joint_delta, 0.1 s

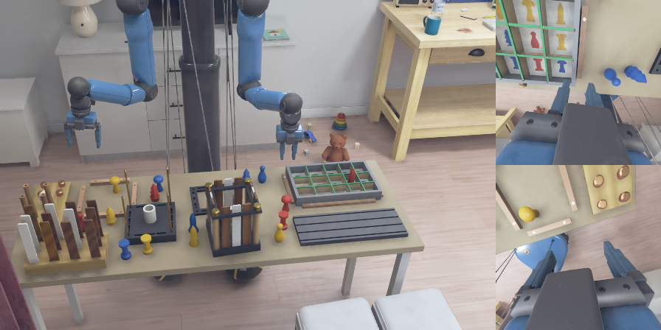R joints 40 -8 128 0 -114 -40, 311 -411 161, 8 -7 -99, 0 -100 7, 94. L joints 27 -9 121 0 -113 -27, 337 345 122, 0 0 -100, 0 -100 0, 33. Torso joints 736. Base. Camera 1901 137 1226, -81 3 -59, 3 100 1

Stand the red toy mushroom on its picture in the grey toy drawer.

R499500500500500500500 L500500500500500500500 B500500500
